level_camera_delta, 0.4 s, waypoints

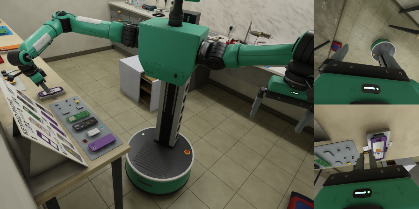R -537 594 888, 26 94 23, -69 1 73, 15. L 366 330 422, 0 100 0, -90 0 43, 110. Base. Camera 1521, 5 58 81, 100 -9 0

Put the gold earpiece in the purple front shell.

R458517517510500490497 L500500500 B500500501
